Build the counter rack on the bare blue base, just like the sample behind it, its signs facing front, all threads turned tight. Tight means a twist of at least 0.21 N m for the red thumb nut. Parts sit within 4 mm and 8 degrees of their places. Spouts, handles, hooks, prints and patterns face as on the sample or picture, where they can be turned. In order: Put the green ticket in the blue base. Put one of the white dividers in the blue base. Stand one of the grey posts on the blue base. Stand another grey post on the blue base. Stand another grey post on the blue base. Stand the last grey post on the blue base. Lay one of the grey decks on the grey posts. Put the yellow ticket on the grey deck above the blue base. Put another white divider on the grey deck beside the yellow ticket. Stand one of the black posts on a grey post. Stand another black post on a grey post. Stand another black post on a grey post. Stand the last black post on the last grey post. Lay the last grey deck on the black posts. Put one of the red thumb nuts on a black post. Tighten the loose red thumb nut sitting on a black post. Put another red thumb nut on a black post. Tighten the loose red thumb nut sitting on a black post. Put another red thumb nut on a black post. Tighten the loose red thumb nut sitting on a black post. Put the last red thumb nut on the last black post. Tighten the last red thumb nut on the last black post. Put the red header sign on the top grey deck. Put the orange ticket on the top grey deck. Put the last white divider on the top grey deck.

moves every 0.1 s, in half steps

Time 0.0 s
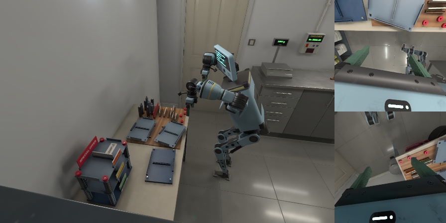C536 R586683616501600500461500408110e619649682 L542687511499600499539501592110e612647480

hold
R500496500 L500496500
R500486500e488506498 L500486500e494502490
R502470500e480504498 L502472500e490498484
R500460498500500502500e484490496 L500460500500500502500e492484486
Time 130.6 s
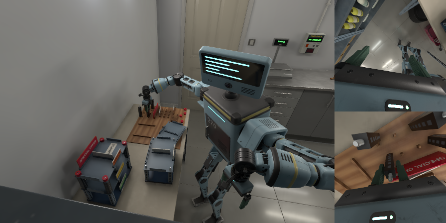C536 R454742590501600500540499592032e526661594 L570683349500600499463501593110e645629333

hold
R500500500500500500468
hold
hold
hold
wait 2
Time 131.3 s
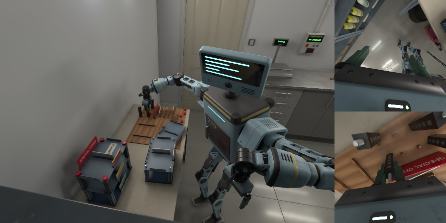C536 R454742590501600500540499592021e526661594 L570683349500600499463501593110e645629333

R500488500
R500476500
R500464500
R502456496
R506454482
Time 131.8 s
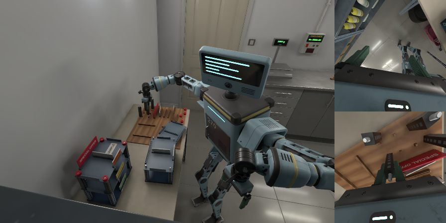C536 R454734589501600500540499592021e528660595 L570683349500600499463501593110e645629333

R509456464
R517454440500498500500
R525450418500496500500
R528450400500496498500
R530450391500494498500
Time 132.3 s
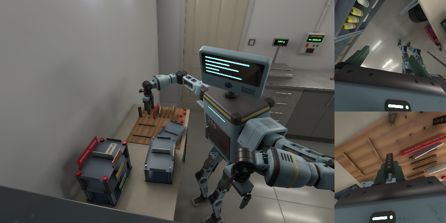C536 R460721568501600501537499593021e531659597 L570683349500600499462501593110e645629333

R532452385498494498500
R534456385498494500500
R534460383500494500500
R532462381500494498500e458484473
R532466381498494498500e451478465
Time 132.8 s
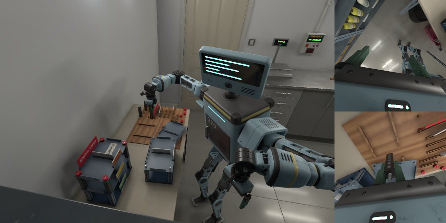C536 R469709536501600501532499595021e524656592 L570683349500600499462501593110e645629333

R532468381498494500500
R534474381500492500500
R534476381500492498500
R534476381498494498500e439476433
R534478379498494500500e441472425
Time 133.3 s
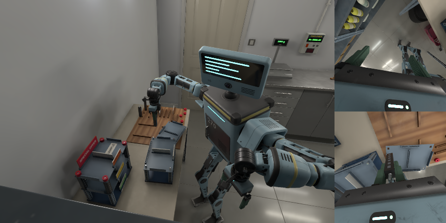C536 R478703507502600500526499596021e508650577 L570683349500600499462501593110e645630333

R534480379500494500500e441474413
R534480379500494500500e444476405
R534486379500494500500e450478397
R534486379498494500500e458480395
R534488379498494500500e468480390
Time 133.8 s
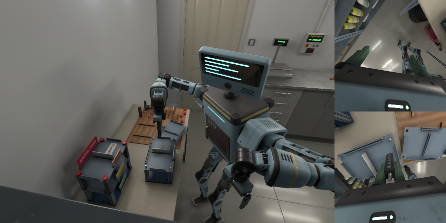C536 R488698470502600501520499598021e494644550 L570683349500600499462501593110e645630333

R534492379498494500500
R534492377498494500500
R536500379500494500500
R534504379500492500500
R534508381
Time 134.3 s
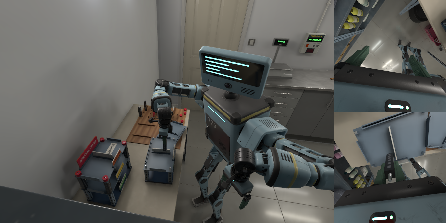C536 R498697437502600501514499599021e490642517 L570683349500600499463501593110e645629333

R534512387498494500500
R530514395
R523520418
R515522442
R507520468
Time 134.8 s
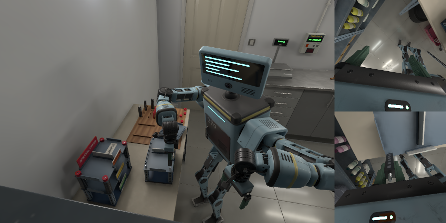C536 R505702415502600501512499599021e496645492 L570683349500600499463501593110e645629333

R502516486
R500510498
R500504500500498500500
hold
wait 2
R500500502
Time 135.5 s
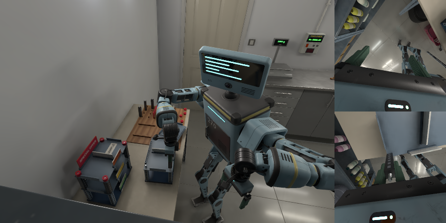C536 R505704413502600500511500599021e496646490 L570683349500600499463501593110e645630333

R500504502
R500508502
R500510500
R500510500
R500510500
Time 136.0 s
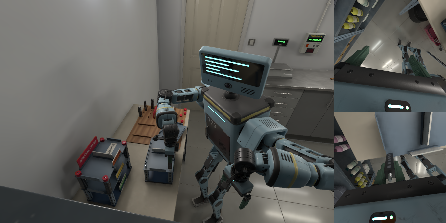C536 R505706413502600500511500599021e496647490 L570683349500600499463501593110e645630333

R500510500
R500508500
R500508500
R500510500
R500510500
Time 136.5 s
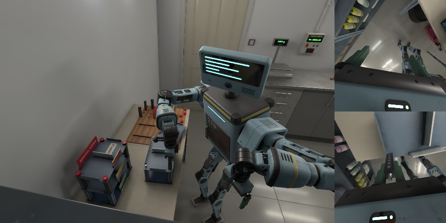C536 R505709413502600500511500599021e496649490 L570683349500600499463501593110e645630333

R500510500
R500510500
R500510500
R500510500
R500508500
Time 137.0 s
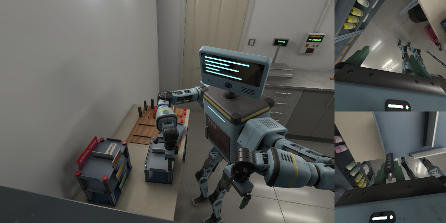C536 R505712413502600500511500599021e496650490 L570683349500600499463501593110e645630333

R500506500
hold
hold
R500500500
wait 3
R500500500500500500511
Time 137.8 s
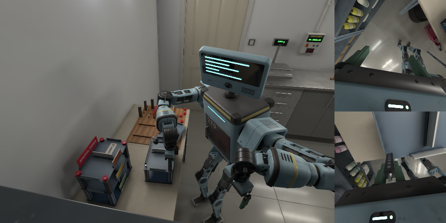C536 R505712413501600500511500599021e496650490 L570683349500600499463501593110e645630333

hold
hold
hold
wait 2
R500492500
R500480500
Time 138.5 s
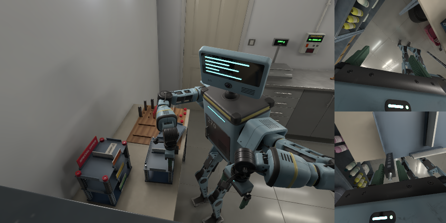C536 R505711413501600500511500599032e496650490 L570683349500600499463501593110e645630333

R500458500
R500440502
R498430506
R494430516
R485444538
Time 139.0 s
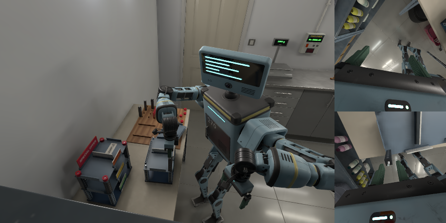C536 R504694416501600500511500599032e496642492 L570683349500600499463501593110e645630333

R473462564500502500500
R463482591500506500500
R458500609500508500500
R456514613500508500500
R456522613502508500500
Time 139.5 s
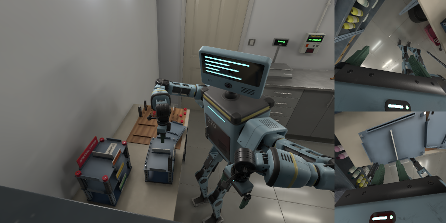C536 R493693443501600499517500599032e491641517 L570683349500600499463501593110e645630333

R456524613502508500500
R456522611502508500500
R456522611500508500500e514514606
R456522613500508500500e522514606
R456522613502508500500e528518600
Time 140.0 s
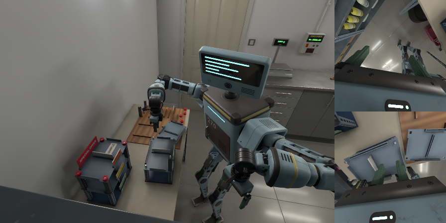C536 R481699474501600500525500597032e493646547 L570683349500600499462501593110e645630333

R456522613502508500500e534518593
R456522613500510500500
R456522611500510500500
R456522611502508500500
R456522613502508500500
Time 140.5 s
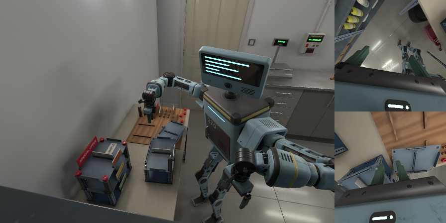C536 R469705505501600500533500595032e503651571 L570683349500600499462501593110e645630333

R456522613500508500500
R456522611500508500500e541508547
R456522611502508500500
R456520611502510500500
R456524613500510500500
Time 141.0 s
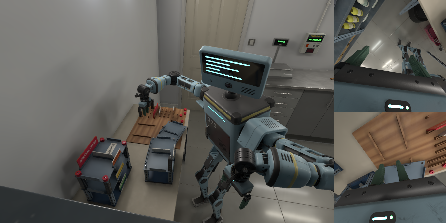C536 R457711535502600500541499591032e514655584 L570683349500600499463501593110e645629333

R454522613500508502500
R456522613500508502500
R458522611502508500500
R456522611502508500500
R456522609500508500500
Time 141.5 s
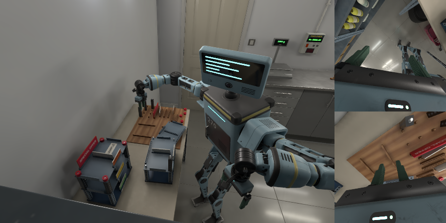C536 R444717567502600500547499588032e518657587 L570683349500600499463501593110e645629333

R458524607500508502500e486500488
R460524599502506502500
R465520581
R475520558
R485516534
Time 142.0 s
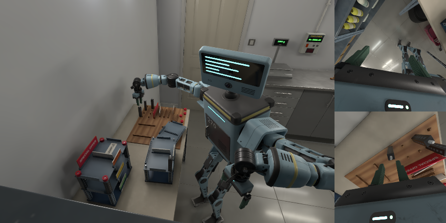C536 R436723589501600500550499586032e512659582 L570683349500600499463501593110e645629333

R490512518
hold
hold
hold
R500500500500502500500
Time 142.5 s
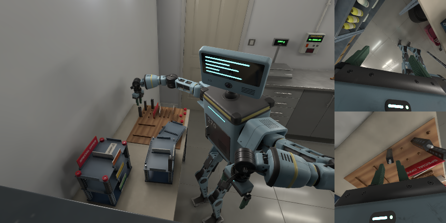C536 R435724590501600501550499586032e511660580 L570683349500600499463501593110e645629333

hold
hold
R498506500500498500500
R498514500500496500500
R500524500
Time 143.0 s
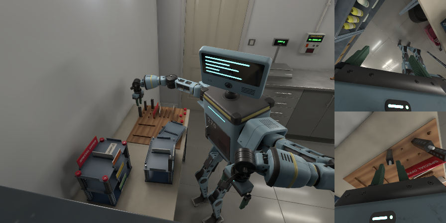C536 R435726590501600501550499587032e510660580 L570683349500600499463501593110e645629333

R500532500500498500500
R500542500
R500548500
R500548500
R500542498
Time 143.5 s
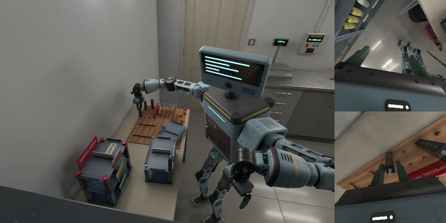C536 R435737591501600501549499587032e509665578 L570683349500600499462501593110e645629333

R500528500
R498516500
R500508500
hold
hold
hold
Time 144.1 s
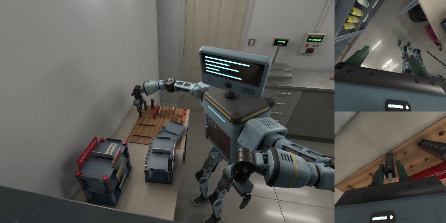C536 R435742590501600501549499587032e508667577 L570683349500600499463501593110e645629333

R500500500500500500468
hold
hold
hold
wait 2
R500490500
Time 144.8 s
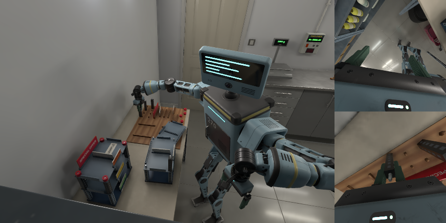C536 R435742590501600501549499587021e508667577 L570683349500600499463501593110e645629333

R500478500
R500464500
R500456496
R502458486
R506464470
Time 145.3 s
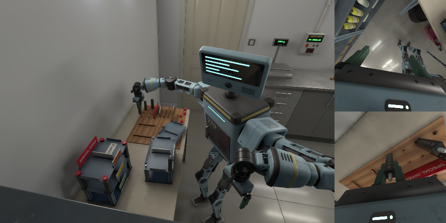C536 R435733589501600501549499587021e510663579 L570683349500600499463501593110e645629333

R511470442500498500500
R515470418500496500500
R518472400498494498500
R522474388498494498500e504484504
R522478382500492500500e496484496
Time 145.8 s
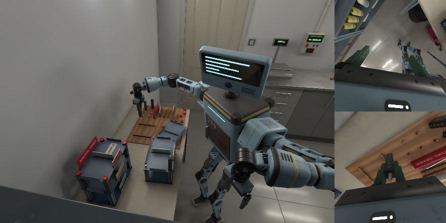C536 R439725566501600500546499589021e513659583 L570683349500600499462501593110e645629333

R522478382500490500500
R522478382498490500500
R522480384498492498500
R522478382500492498500
R522478382500492500500
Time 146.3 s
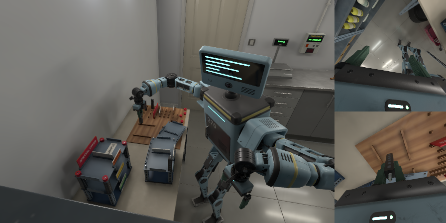C536 R446719534501600501538499593021e508657577 L570683349500600499463501593110e645629333

R522478384500492500500e465486455
R522478384498490500500e463482449
R522478382498490500500
R522478384500492500500
R522478384500492500500
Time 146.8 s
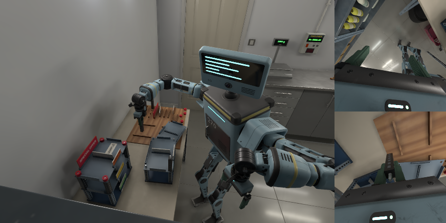C536 R452713501501600500530499595021e498653563 L570683349500600499462501593110e645629333

R522480382500492500500
R522480384500492500500
R522478384498490500500e473484410
R520478384498490500500e478482406
R522478384500492500500
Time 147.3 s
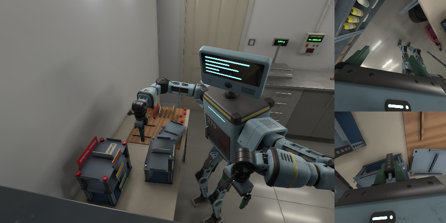C536 R458708469501600500522499598021e490650539 L570683349500600499463501593110e645629333

R522480382500492500500
R522482382500492500500
R522482384500492500500
R522482384498492500500
R520486390498492500500
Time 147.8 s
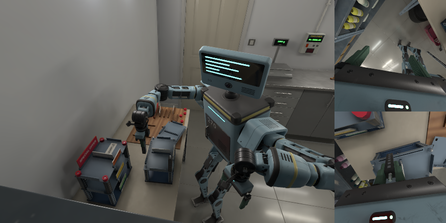C536 R464702437502600500514499599021e490648509 L570683349500600499463501593110e645629333

R518494402500494502500
R515502424
R511508448
R506512472498500500500
R502514488
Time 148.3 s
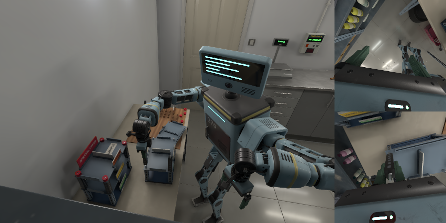C536 R468703418501600500512499599021e496649490 L570683349500600499463501593110e645629333

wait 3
R500500500
hold
hold
R500502500
R500506500
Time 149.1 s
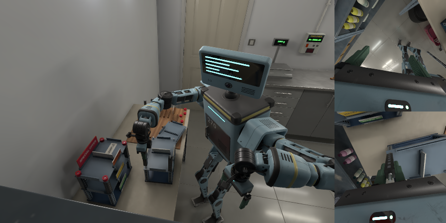C536 R468705418501600500512500599021e496650489 L570683349500600499463501593110e645629333

R500510500
R500510500
R500510500
R500510502
R500512502
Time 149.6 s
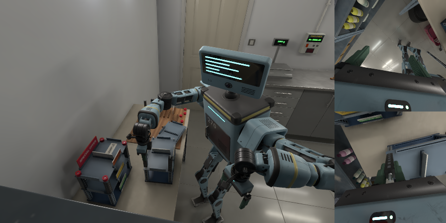C536 R468708418501600500512500599021e496651489 L570683349500600499463501593110e645629333

R500512500
R500510500
R500510500
R498510500
R500510500
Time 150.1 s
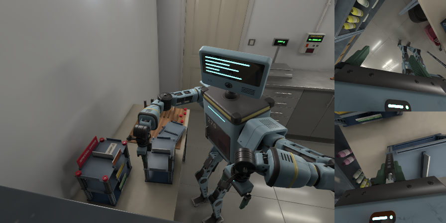C536 R468711418501600500512500599021e496653490 L570683349500600499463501593110e645629333

R500510500
R500510500
R500508500
hold
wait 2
R500500500
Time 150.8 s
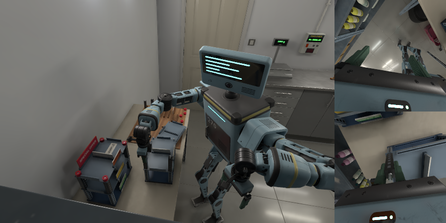C536 R468712418501600500512500599021e496654489 L570683349500600499463501593110e645629333

hold
hold
hold
R500500500500500500511
hold
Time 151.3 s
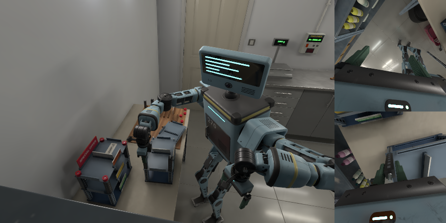C536 R468712418501600500512500599032e496654489 L570683349500600499463501593110e645629333

hold
hold
hold
hold
hold
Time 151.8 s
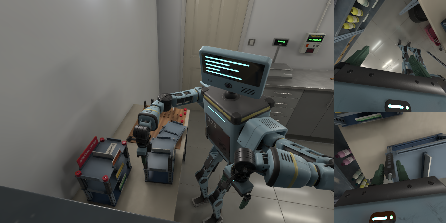C536 R468712418501600500512500599032e496654489 L570683349500600499463501593110e645629333

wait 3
R500494500
R500482500
R500458500
R500438500
R500430506
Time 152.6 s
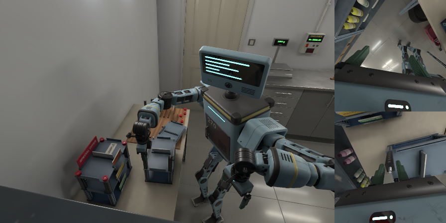C536 R468704418501600500512500599032e496650489 L570683349500600499463501593110e645629333

R500434518
R499446546
R497462574
R496482600500502500500
R496498616500504500500
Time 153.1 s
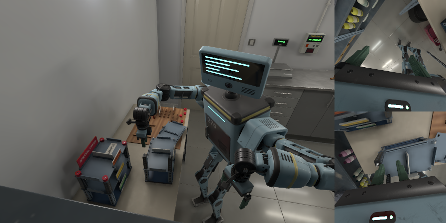C536 R467691430501600500512500599032e492643506 L570683349500600499463501593110e645629333

R498510624500504498500
R498518624502504498500
R496522622502506500500
R496524622
R496522624500504498500
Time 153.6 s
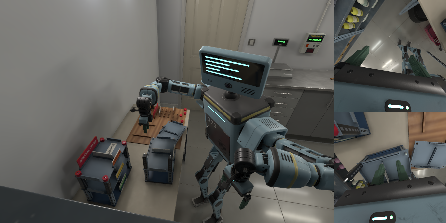C536 R466695467500600500517500599032e491646540 L570683349500600499463501593110e645630333

R498520624500504498500e530510610
R498520622500504500500
R498522620502504500500
R496522622502504498500
R496520622500504498500
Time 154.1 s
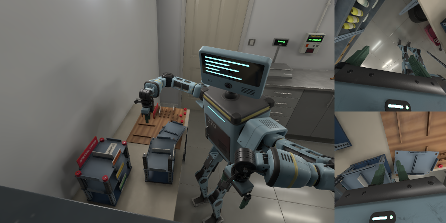C536 R465701501501600500520500598032e502651568 L570683349500600499462501593110e645630333

R496520622500506500500
R498520622
R496520622502504500500
R496520622502504500500
R496522622500504500500
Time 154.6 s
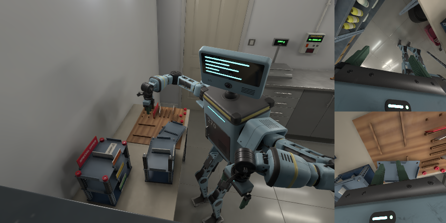C536 R464707534501600500524500597032e519656588 L570683349500600499462501593110e645630333

R496522622500504500500
R498522622500504500500
R498520622502506500500
R496520622502506500500
R496520622500504500500
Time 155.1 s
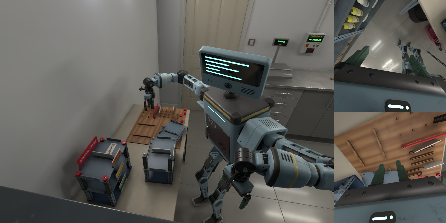C536 R464712565501600500528500596032e534658598 L570683349500600499462501593110e645630333

R496520622500504500500
R496522622502504500500
R496522622502504500500
R498522622500504500500
R498522616500504502500
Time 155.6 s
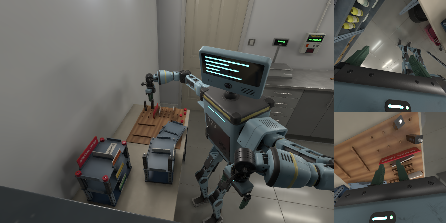C536 R462718602502600500532500595032e539658600 L570683349500600499463501593110e645630333

R496522608
R495522588502502500500
R497520566
R497516540
R498510520
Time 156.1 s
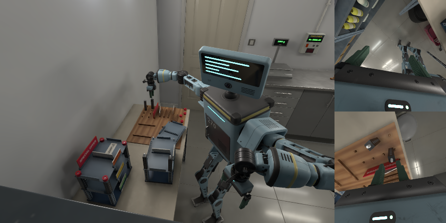C536 R462723623502600500534499594032e533659598 L570683349500600499463501593110e645630333

R498506508
hold
hold
hold
hold
R500506498500498500500
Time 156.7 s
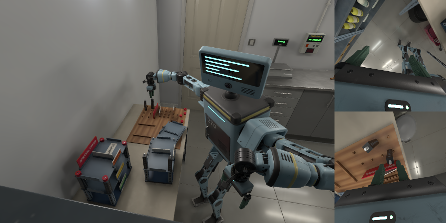C536 R462724625501600501534499594032e533660597 L570683349500600499463501593110e645630333

R500516498
R500526500
R500532500
R500540500
R500548500
